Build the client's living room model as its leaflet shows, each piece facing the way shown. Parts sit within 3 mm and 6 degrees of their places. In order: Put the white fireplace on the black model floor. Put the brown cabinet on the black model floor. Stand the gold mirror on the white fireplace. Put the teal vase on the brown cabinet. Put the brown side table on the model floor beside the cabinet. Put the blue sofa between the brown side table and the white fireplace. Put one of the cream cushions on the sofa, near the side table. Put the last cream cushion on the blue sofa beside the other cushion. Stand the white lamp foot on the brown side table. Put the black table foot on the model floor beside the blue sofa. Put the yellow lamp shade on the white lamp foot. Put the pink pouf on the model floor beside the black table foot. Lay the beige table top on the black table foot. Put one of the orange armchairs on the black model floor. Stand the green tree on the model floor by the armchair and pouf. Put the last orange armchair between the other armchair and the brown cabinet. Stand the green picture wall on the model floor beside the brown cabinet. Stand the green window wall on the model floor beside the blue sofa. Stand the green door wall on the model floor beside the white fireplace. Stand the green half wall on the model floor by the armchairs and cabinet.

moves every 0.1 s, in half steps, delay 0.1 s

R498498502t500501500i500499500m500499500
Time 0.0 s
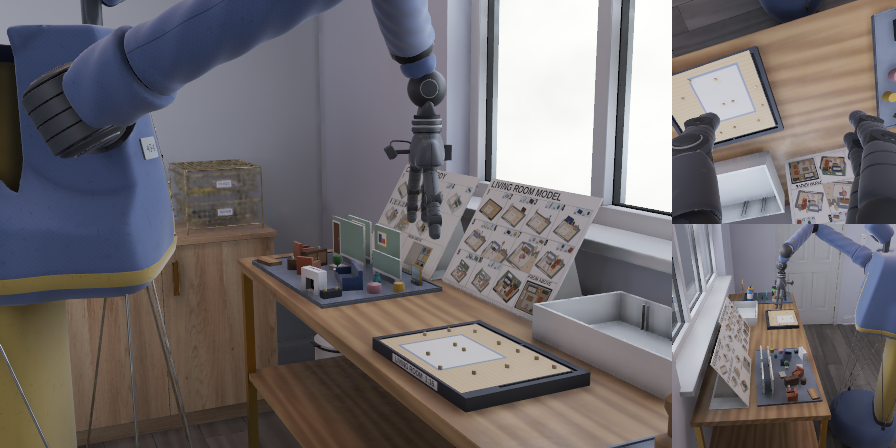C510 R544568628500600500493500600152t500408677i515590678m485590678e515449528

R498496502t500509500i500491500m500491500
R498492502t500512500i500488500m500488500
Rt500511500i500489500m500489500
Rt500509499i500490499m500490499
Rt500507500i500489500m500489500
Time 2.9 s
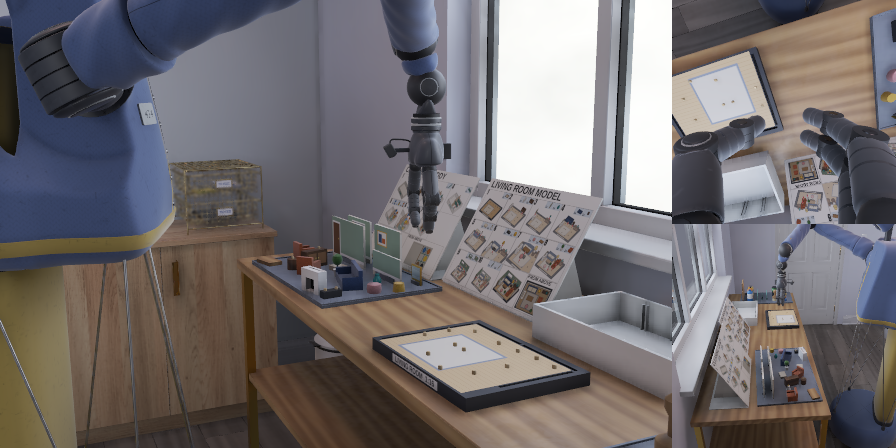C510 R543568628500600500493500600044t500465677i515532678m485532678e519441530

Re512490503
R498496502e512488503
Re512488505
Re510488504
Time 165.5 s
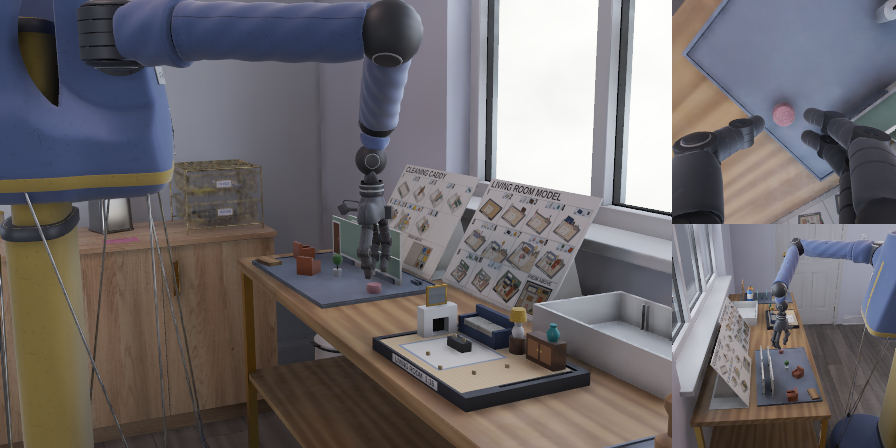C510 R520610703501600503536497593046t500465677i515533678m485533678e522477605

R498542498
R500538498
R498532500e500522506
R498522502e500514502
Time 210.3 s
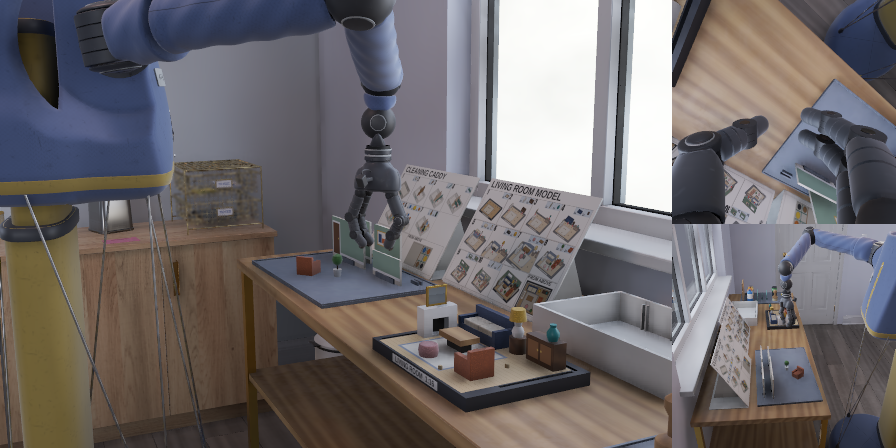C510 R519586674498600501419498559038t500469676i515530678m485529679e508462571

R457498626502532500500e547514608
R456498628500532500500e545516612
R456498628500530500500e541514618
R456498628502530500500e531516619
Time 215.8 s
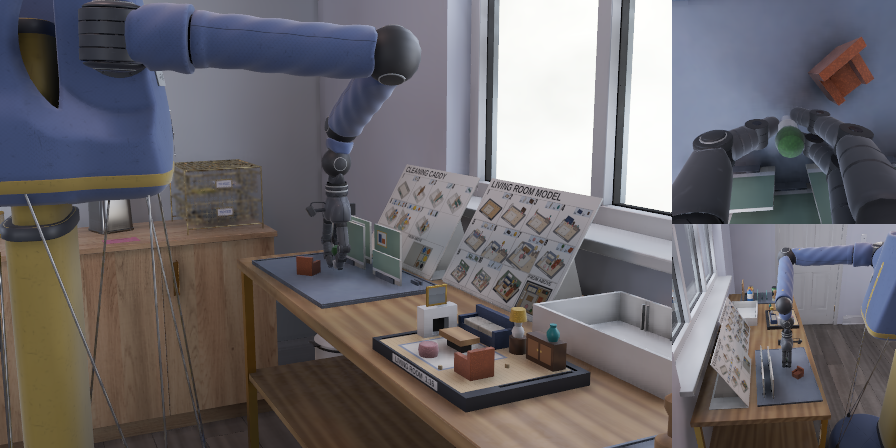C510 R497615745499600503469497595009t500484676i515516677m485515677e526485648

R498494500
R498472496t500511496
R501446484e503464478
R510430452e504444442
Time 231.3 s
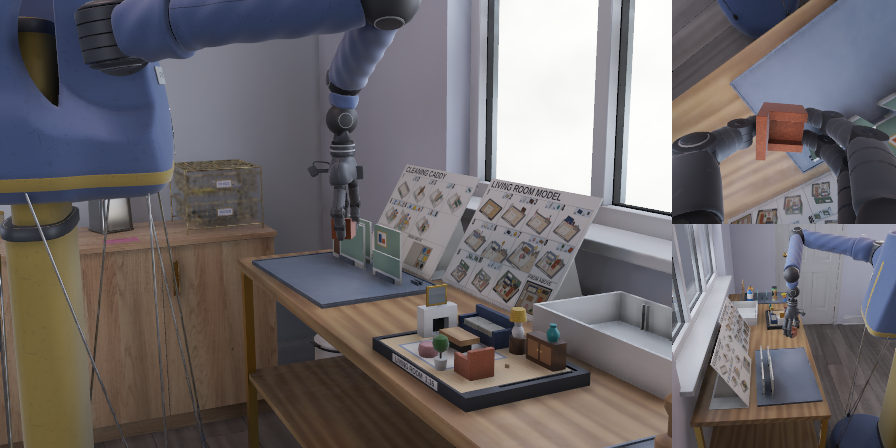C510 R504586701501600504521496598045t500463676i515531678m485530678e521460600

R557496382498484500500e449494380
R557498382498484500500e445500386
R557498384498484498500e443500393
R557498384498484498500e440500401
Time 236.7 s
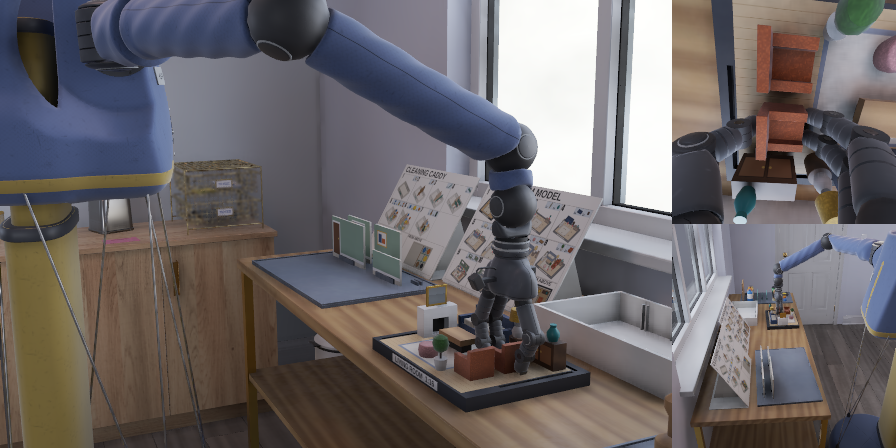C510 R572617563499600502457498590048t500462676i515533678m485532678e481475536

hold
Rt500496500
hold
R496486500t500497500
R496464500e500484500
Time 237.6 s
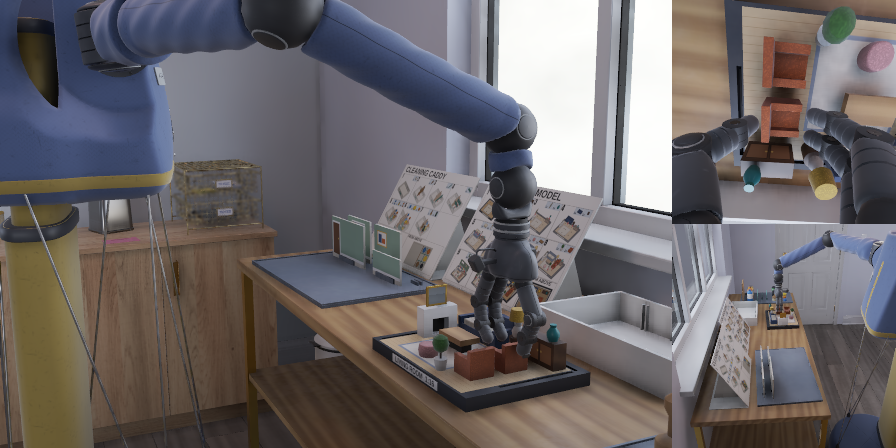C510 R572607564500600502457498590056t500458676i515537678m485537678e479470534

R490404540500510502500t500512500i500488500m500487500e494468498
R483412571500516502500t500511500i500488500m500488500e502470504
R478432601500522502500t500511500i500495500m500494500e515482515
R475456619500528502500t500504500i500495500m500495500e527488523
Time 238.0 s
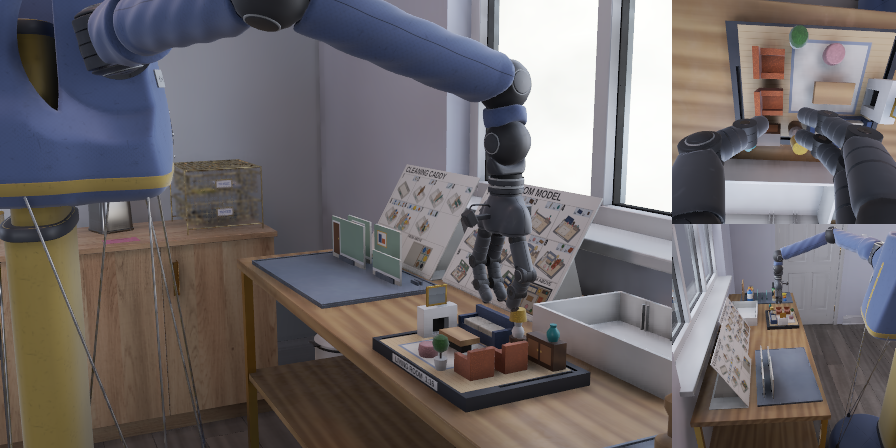C510 R570589572500600502463498593031t500471676i515524678m485524678e475464532

R471480627500530502500t500504500i500497500e533494529
R473490627502528502500t500501500i500498500e537500534
R471496627502528502500t500506498i500495498m500495498e540506538
R470496629502530500500t500501500i500499500m500498500e542506540
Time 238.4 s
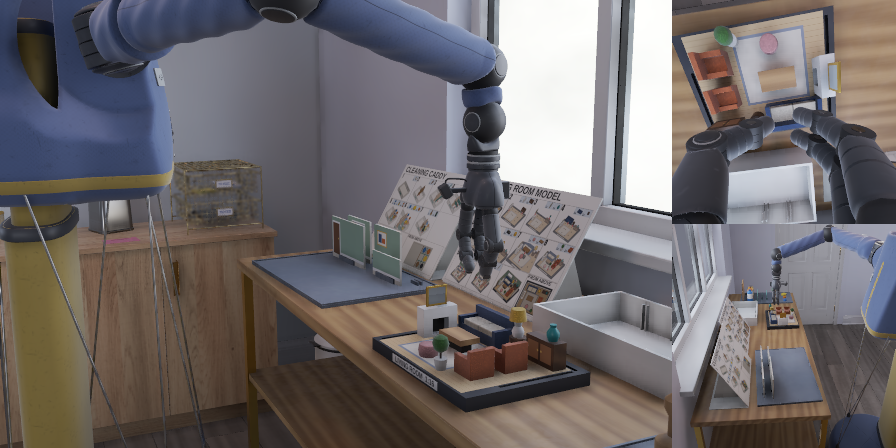C510 R565583597500600502483498599020t500477676i515519678m485519678e481462537

R468496629502530500500t500505498i500495498m500495498e542506542
R468496629502530500500t500500501i500501501m500502501e548504552
R470498629502530500500t500502500i500499500m500499500e550506556
R473496627502530500500t500499501i500502501m500503501e550510558
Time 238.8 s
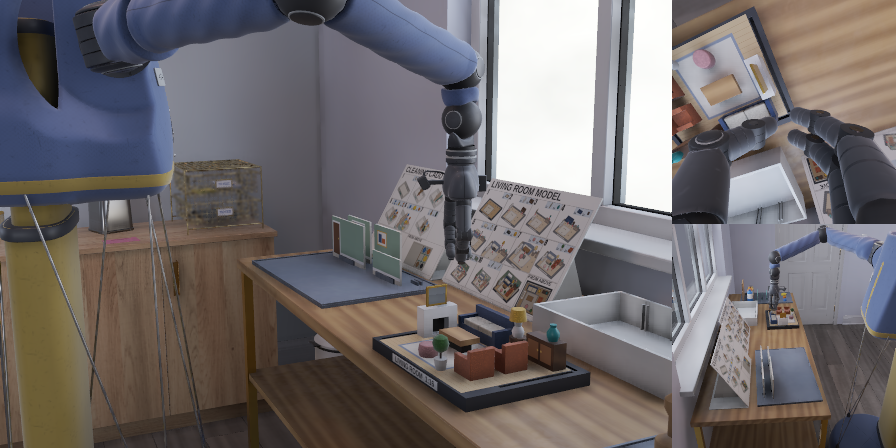C510 R559583624500600502505498600012t500481675i515516677m485516677e491462546

R471498625502528500500t500499501e549510562
R471496627502528500500e551506570
R469498627502530500500e551508574
R471498627502530500500i500501500e549512576
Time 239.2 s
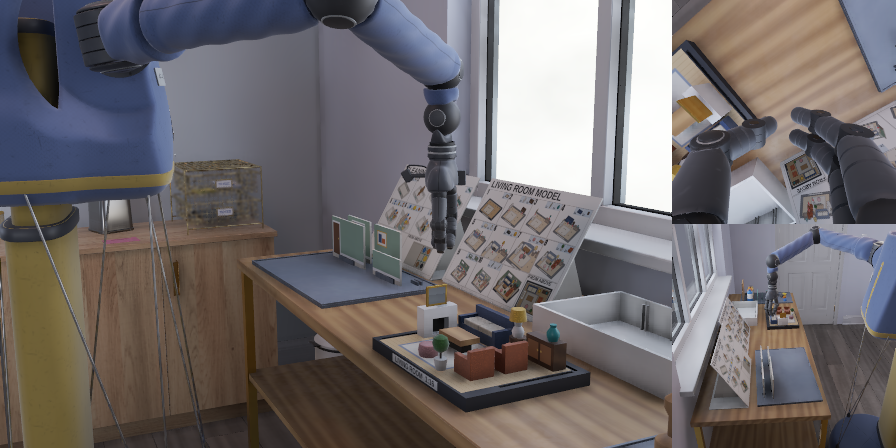C510 R554583651501600503527497596015t500480676i515518678m485518678e502462561

R471496627502530500500e548512584
R471496627502530500500e546514588
R471496627502528498500e544514594
R471498627502528498500e542498604
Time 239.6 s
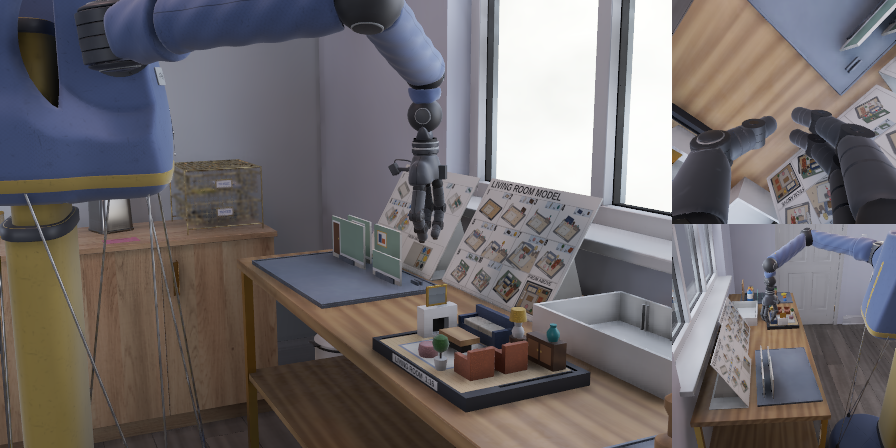C510 R548583679502600503548496588016t500480677i515518678m485518678e513464580

R471496627502530500500e537478610
R469498627502530500500e533490614
R471496625500530498500e529506611
R471496625502530498500e523516609
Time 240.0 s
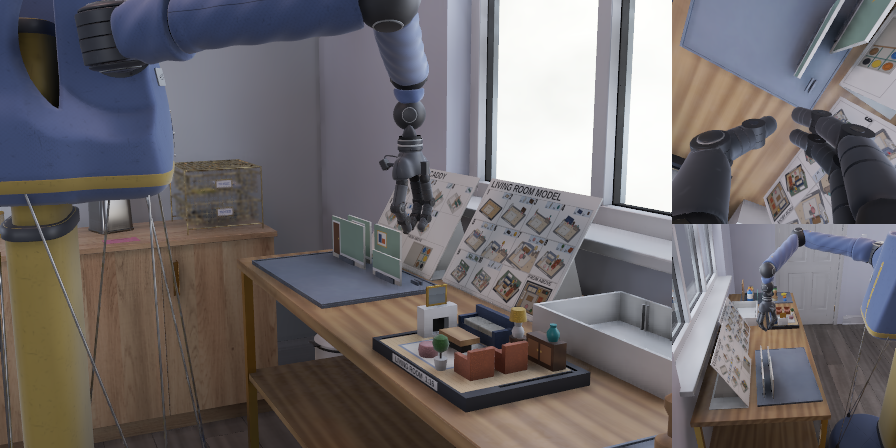C510 R542583706503600503566496575016t500480677i515518678m485518678e522461604

R471498627502528498500e519518611
R469498627502528500500e515514615
R471498627500528500500e506482628
R471502623500528498500e501486626
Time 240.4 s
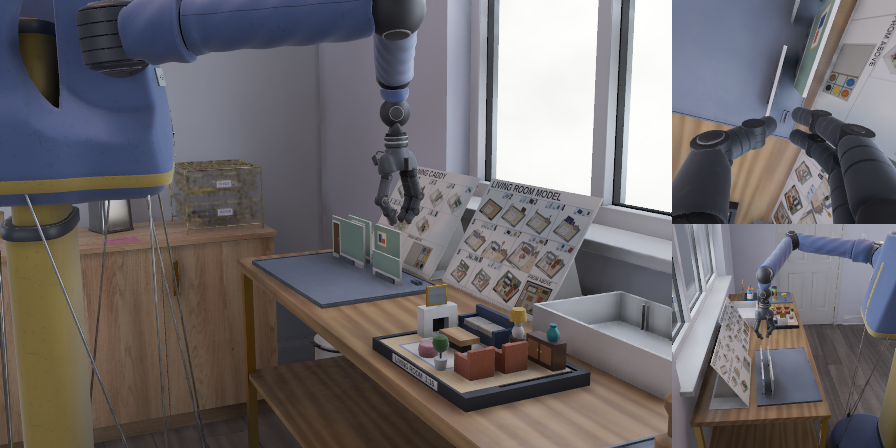C510 R537583733504600503581495559016t500480677i515518678m485518678e526463629

R475504605500524498500e498504602
R481502575502518498500
R488508542502510498500
R495502516
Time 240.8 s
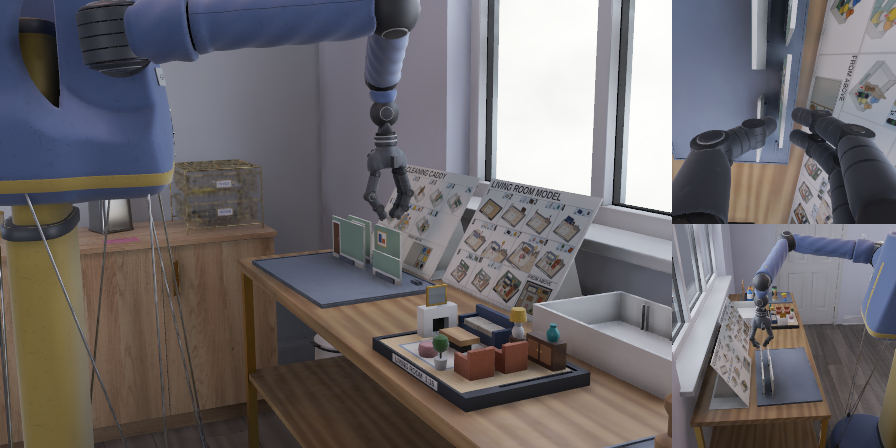C510 R532584755504600501590495543016t500480677i515518678m485518678e526462652

hold
hold
R494516500
R494532498502500500500
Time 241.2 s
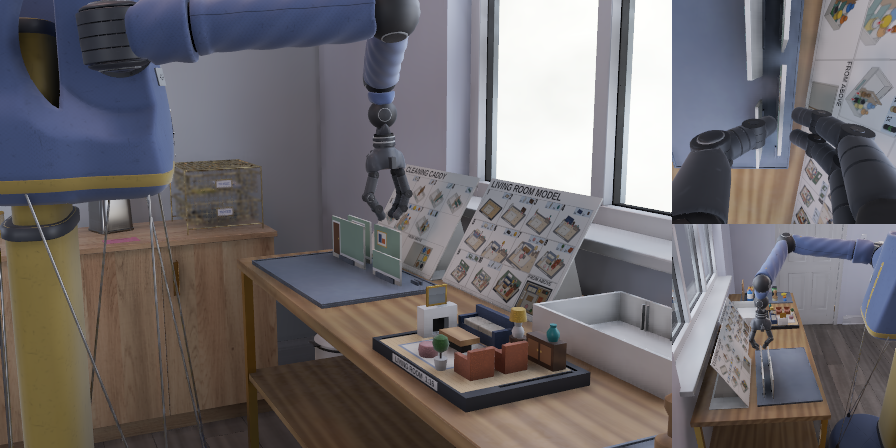C510 R532585757505600502591495542016t500480677i515518678m485518678e526463653

R494540498
R498538500
R496540502
R498538502e500522508
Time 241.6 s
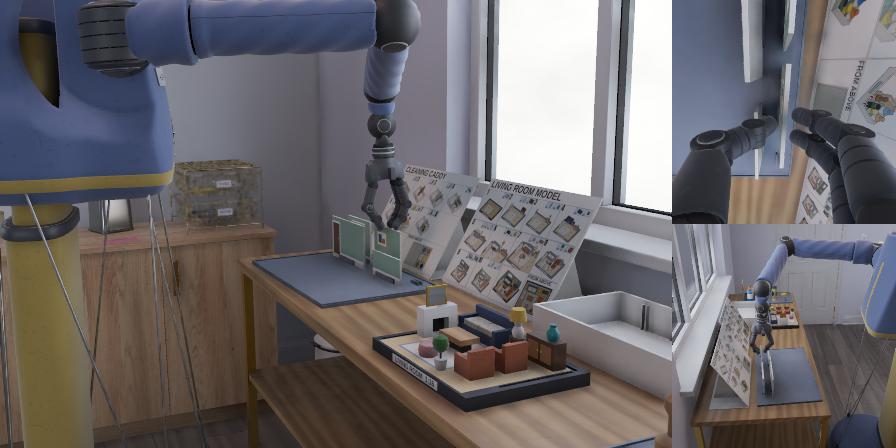C510 R531593756505600503591495542016t500480677i515518678m485518678e526469653

R498530500e502518504
R496522500
R496512502
R498502502
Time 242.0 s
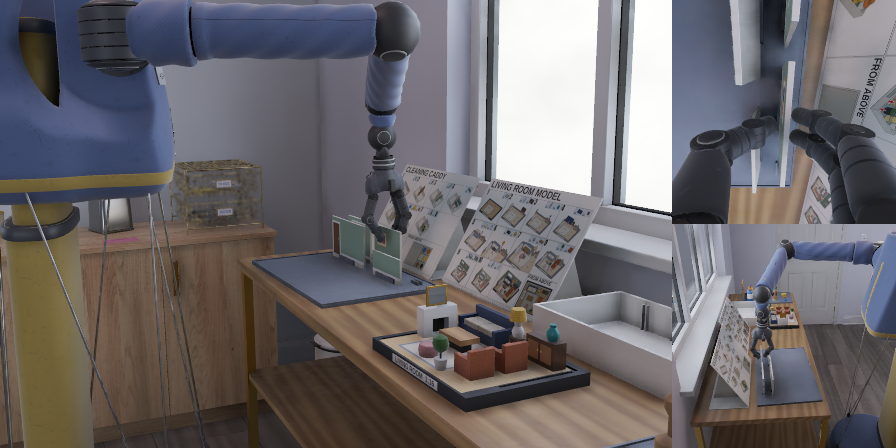C510 R531600756505600503591495542016t500480677i515518678m485518678e526473654

hold
Rt500504500i500496500m500496500
Rt500505500m500495500
Rt500505500i500496500m500495500
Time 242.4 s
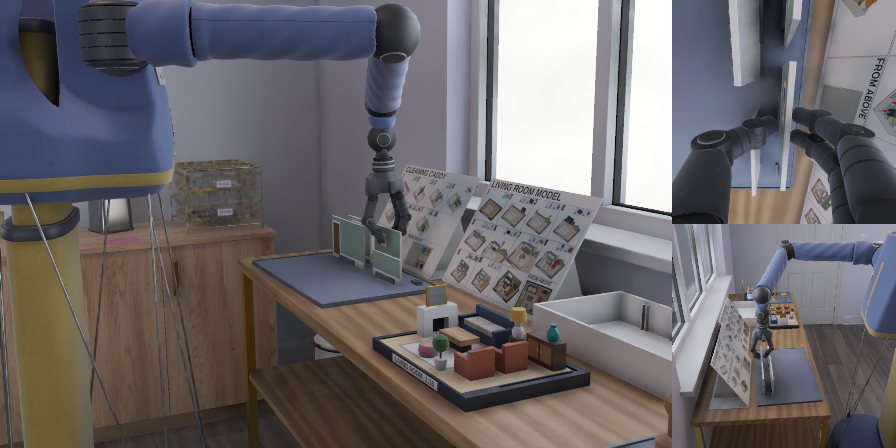C510 R531601756505600503591494542013t500481677i515517678m485517678e526474654

Rt500505500i500495500m500495500
Rt500505500m500495500
Rt500505500i500495500m500495500
Rt500501500i500499500m500499500
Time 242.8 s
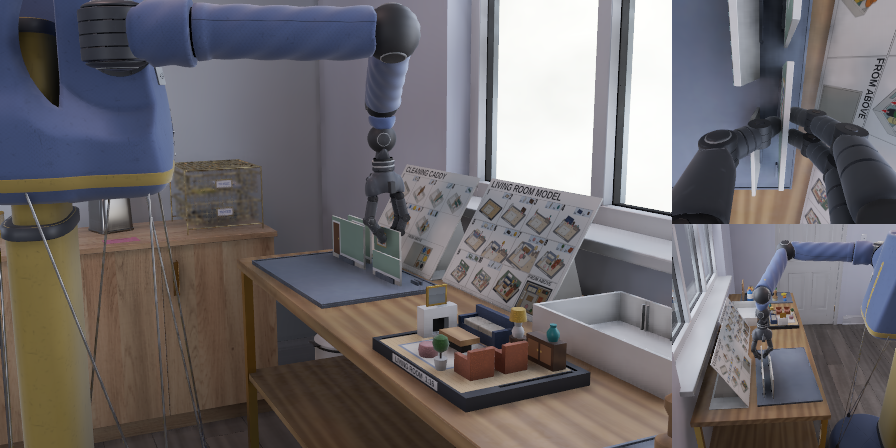C510 R531601756505600503591494542003t500487677i515512678m485512679e526474654

Rt500508496i500494497m500493497
Rt500516492i500489495m500487494
Rt500521489i500484493m500483492
R498496502
R498486502t500520490
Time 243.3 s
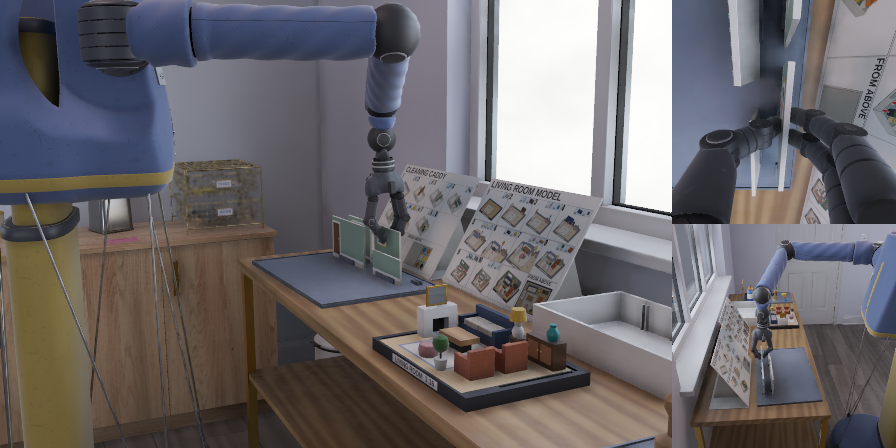C510 R531601756505600503591494542000t500488676i515511678m485511678e526474654

R498476500
R498472500
R496474502
R496484502
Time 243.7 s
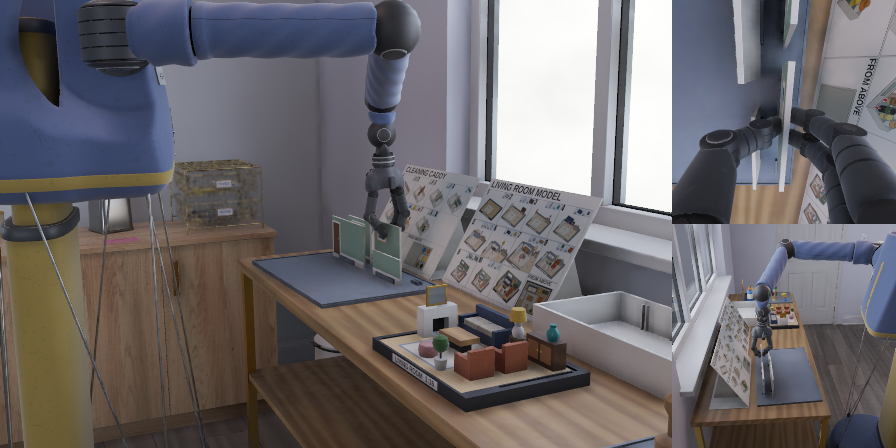C510 R531597756505600503591494542000t500488676i515511678m485511678e526471653

hold
hold
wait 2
R498496502
R500486496
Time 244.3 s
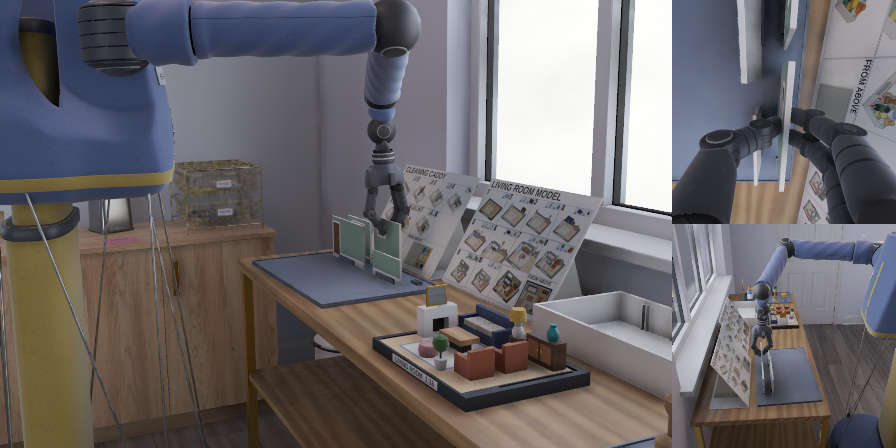C510 R531595756505600503591494542000t500488676i515511678m485511678e526471653

R505466486
R516454461498502502500e502468462
R529454425496500504500e501462438
R540468398496500504500e502476412
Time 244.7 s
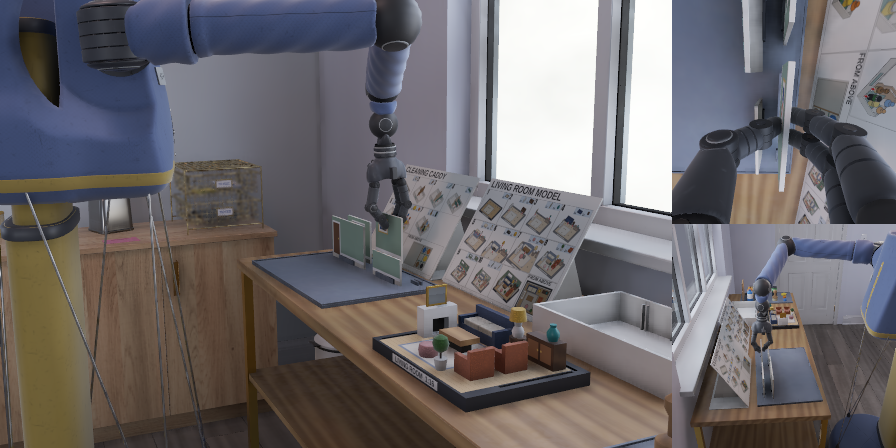C510 R533590752505600503591495542000t500488676i515511678m485511678e526466649

R547480386496500506500e498484408
R547492384494500506500e496488412
R545500384494500506500e493498420
R549492386494500506500e491494422
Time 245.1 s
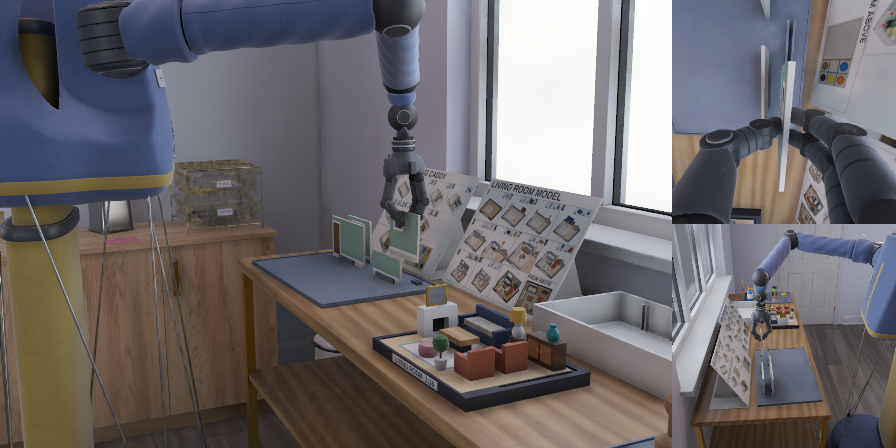C510 R542586728501600500591499542000t500488676i515511678m485511678e526462629

R547498384494500506500e489498425
R547498384494500506500e487494429
R547496384494500506500e485474437
R547496384494500504500e484462451
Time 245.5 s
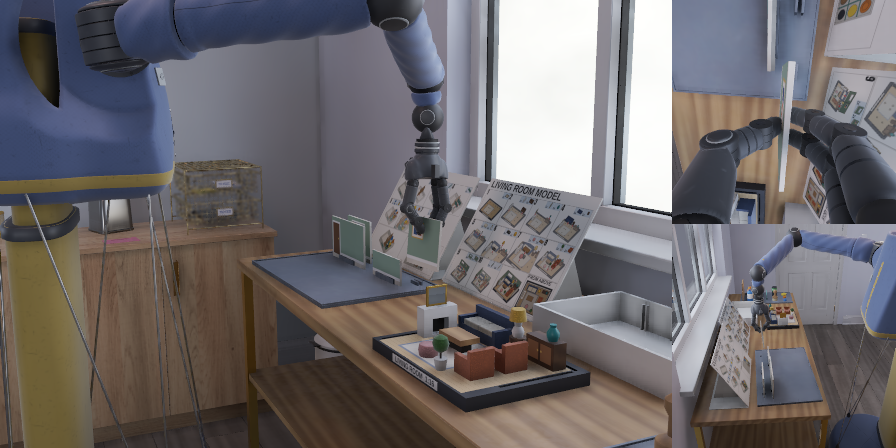C510 R553586703497600496591505542000t500488676i515511678m485511678e523459612

R547494384494500504500e484472451
R547496384494500506500e486492453
R547498384494500506500e486500453
R547496382494500504500e488498461
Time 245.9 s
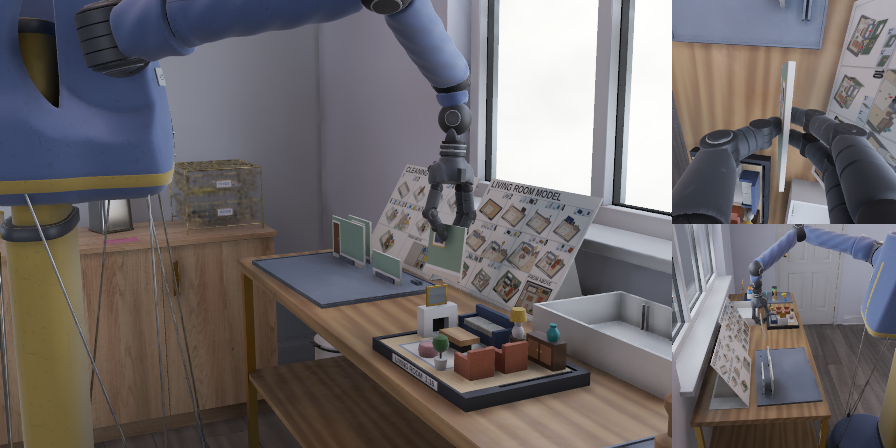C510 R563586678493599493590510542000t500488676i515511678m485511678e519453599

R547496384492500504500e487496465
R547496386492500504500e491504474
R547498386494500504500e493506478
R545496384494500504500e495506482
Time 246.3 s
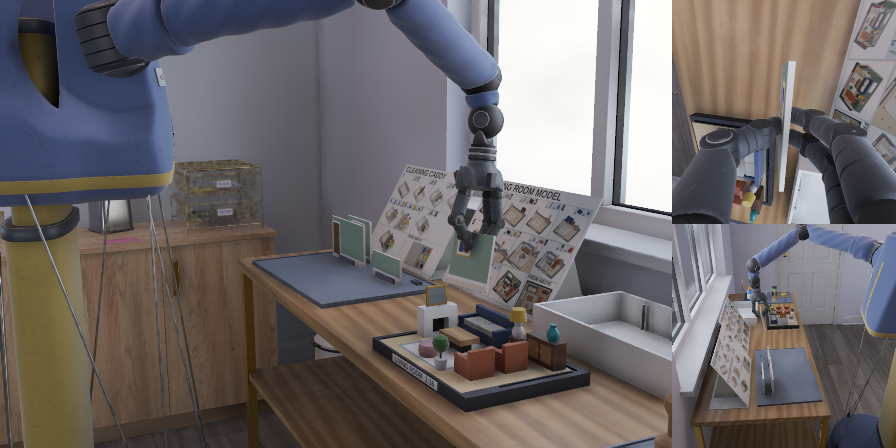C510 R574586652489599488590515541000t500488676i515511678m485511678e516452590

R547496384494500504500e497508488
R547496384494500504500e500510496
R547496384492500504500e504514504
R543494394494500504500e508516510
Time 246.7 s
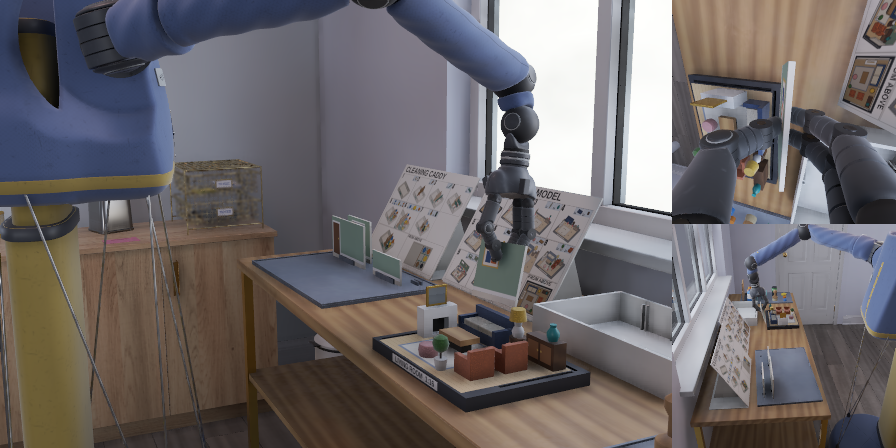C510 R584586626485598485589520541000t500488676i515511678m485511678e514453586

R536496409494500504500e509516516
R529496427494500502500
R525496441
R518498447496500502500
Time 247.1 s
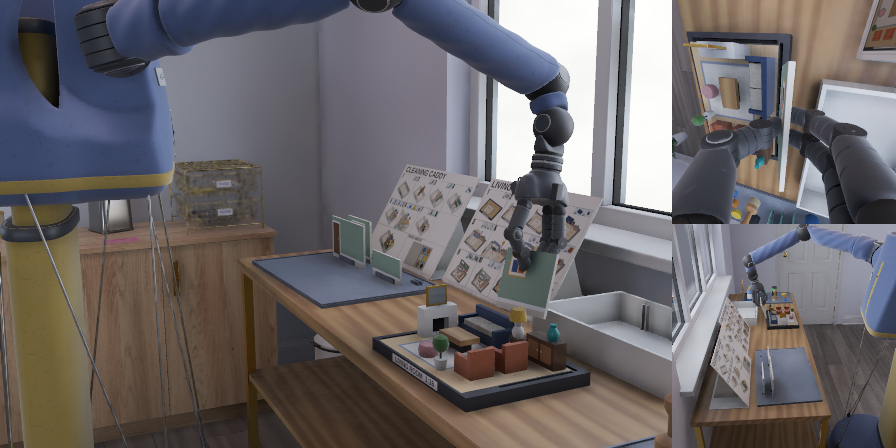C510 R592586606482597482589524540000t500488676i515511678m485511678e515454586

R518500449496500502500
R518502451496500502500
R516504451
R514510451496500500500
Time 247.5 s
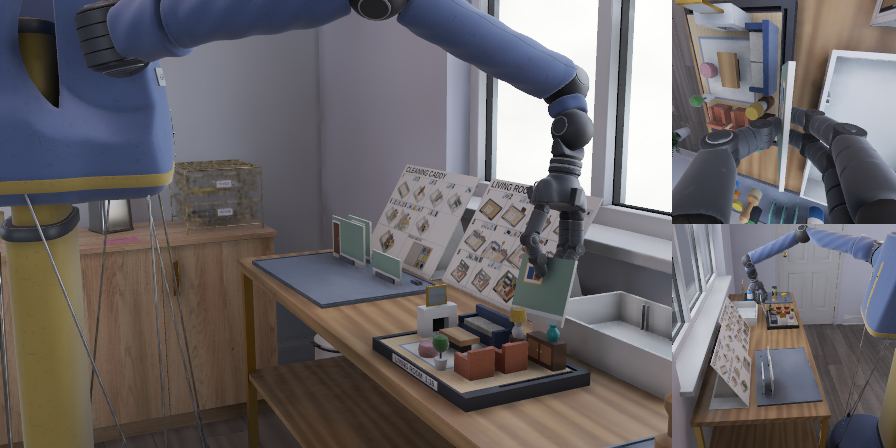C510 R597586594480596481588527539000t500488676i515511678m485511678e516458588

R512514450496500502500
R508522460
R499530472
R493526482
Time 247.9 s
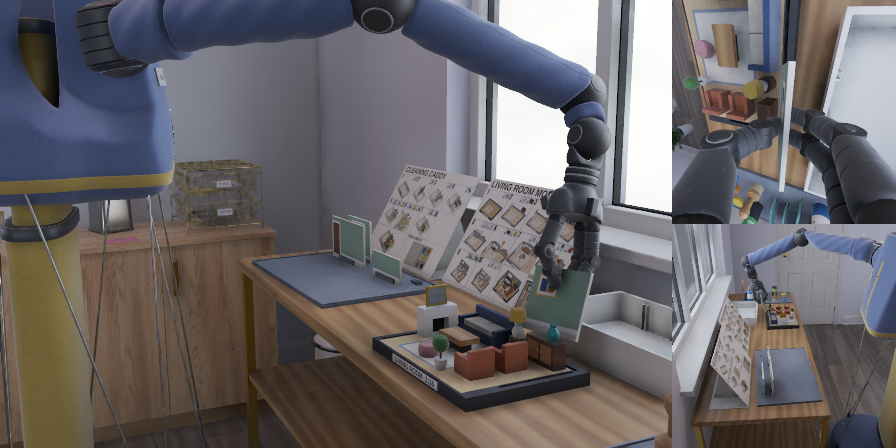C510 R600590584478595479588528538000t500488676i515511678m485511678e518463591

R494510494
R496498500498500500500
hold
R496496504
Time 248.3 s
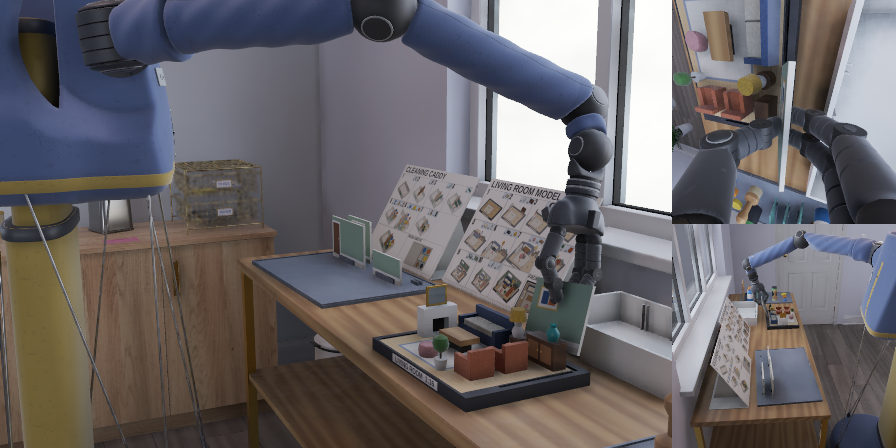C510 R600594581478595479588529538000t500488676i515511678m485511678e518466590

hold
hold
R494496500
hold
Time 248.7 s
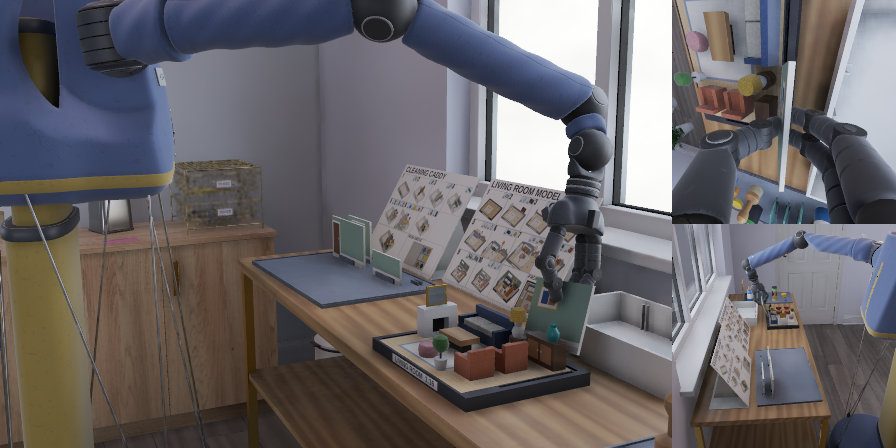C510 R600594581478595478588529538000t500488676i515511678m485511678e518466591

R494496502
hold
hold
R494502496
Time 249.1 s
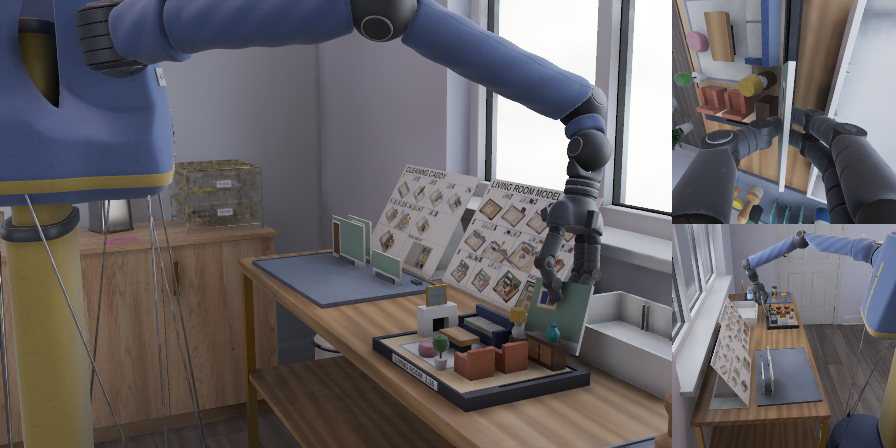C510 R600594581478595478588529538000t500488676i515511678m485511678e518466590

R492506490
R494506492
R496502498500500498500
R498500504
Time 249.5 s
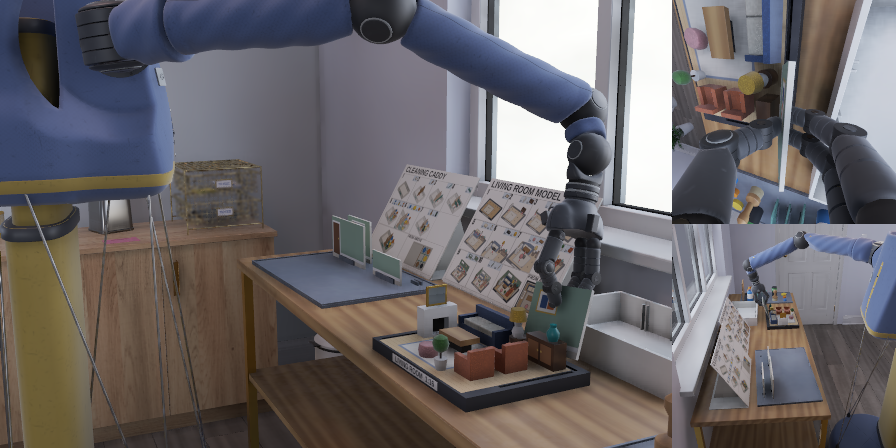C510 R599596579478595478588529538000t500488676i515511678m485511678e517467589

Ri500484493m500483492
R502496504
R504498504
R506500506
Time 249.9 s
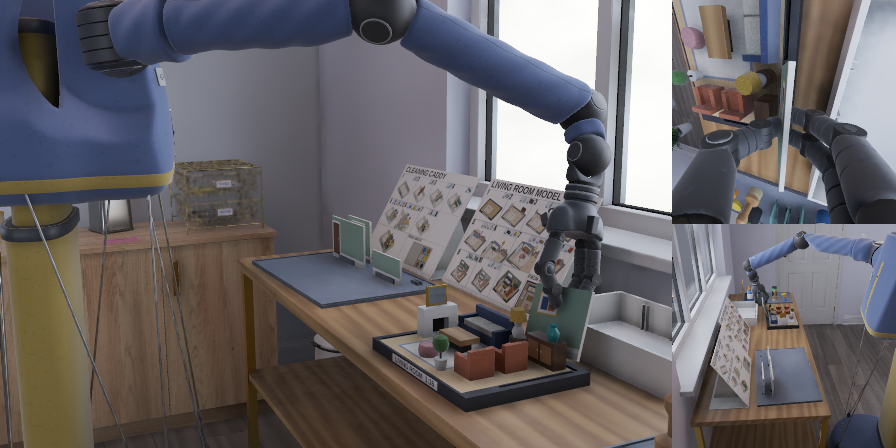C510 R600597580479595478588528538000t500488676i515511678m485511678e517468589

R506500506
R496498500502498494500
R484496493507498488500
R475490487511500480500
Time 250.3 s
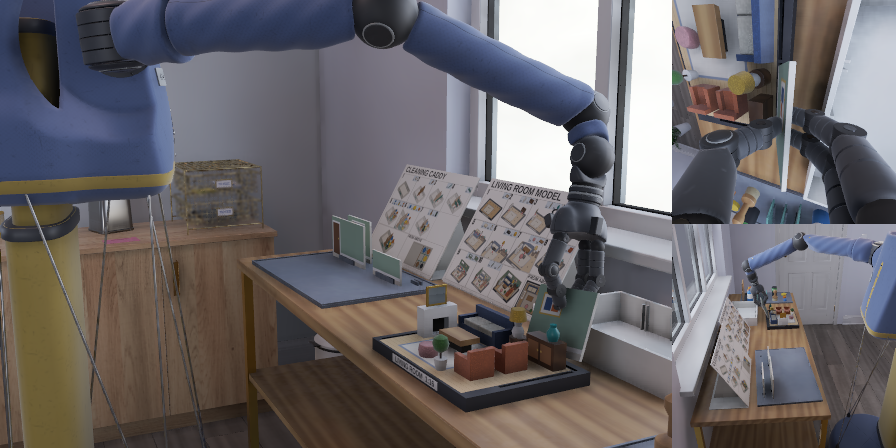C510 R601597580480596479588527539000t500488676i515511678m485511678e517468590

R468490489513500477500
R466494489515500475500
R470496489517498477500e429518385
R476498489515498483500
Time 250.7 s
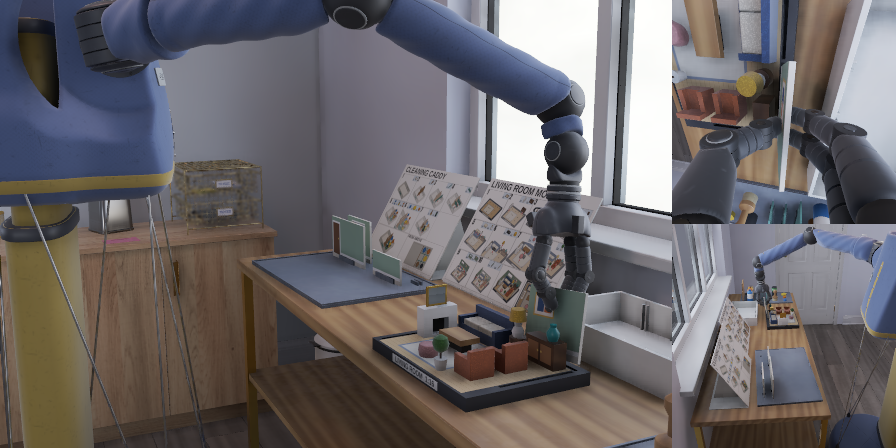C510 R596597578495599486591510541000t500488676i515511678m485511678e505462565

R480500489513498487500
hold
hold
hold
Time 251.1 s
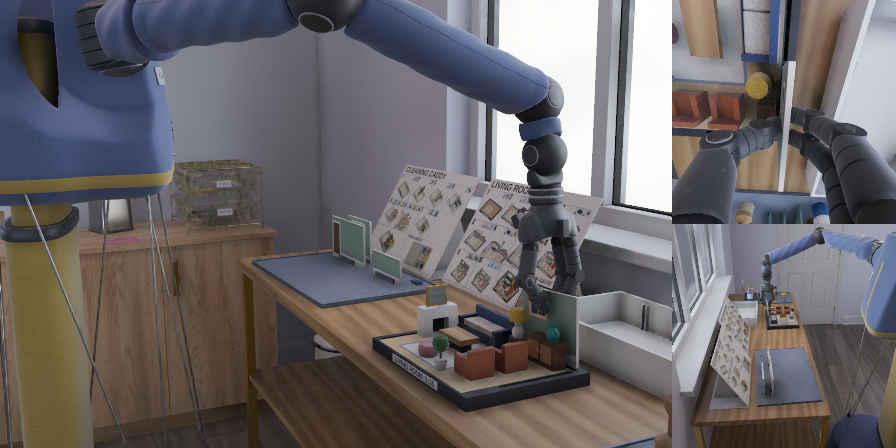C510 R593597576505600495591498542000t500488676i515511678m485511678e494464550

hold
hold
hold
hold
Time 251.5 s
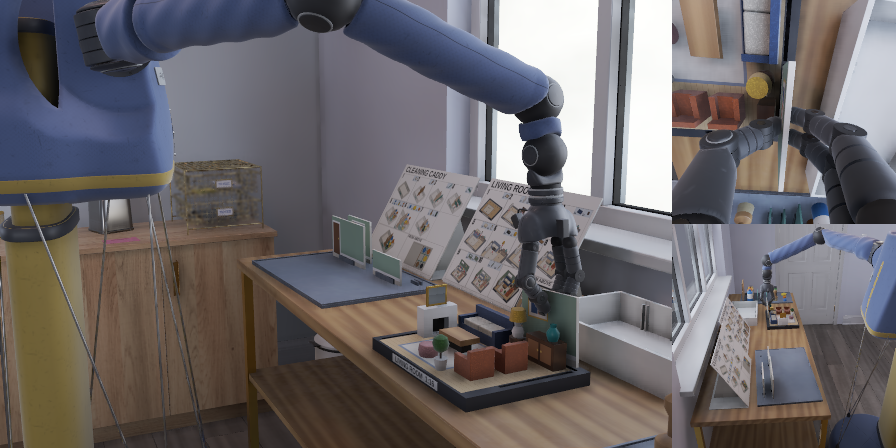C510 R593597576505600495591498542000t500488676i515511678m485511678e494464549

R498494500
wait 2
R496496502
hold
R498492502
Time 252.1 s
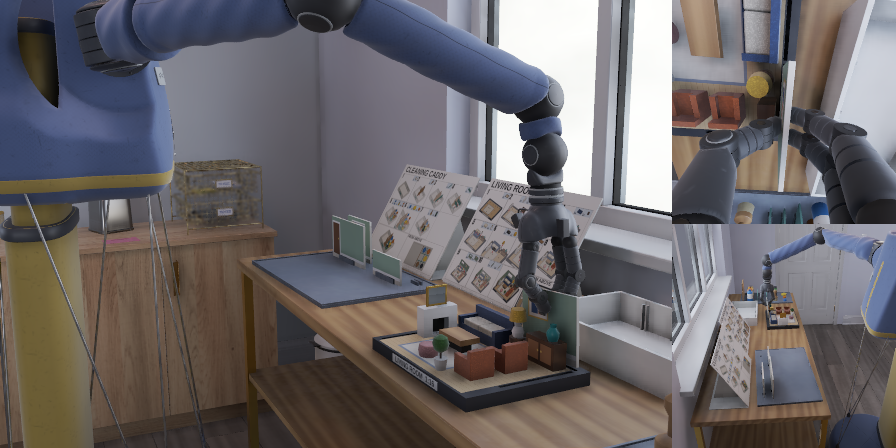C510 R593597576505600495591497542000t500488676i515511678m485511678e494464549

R500488504498500504500
R506486508494500510500
R513488515489502520500
R519490519485502525500
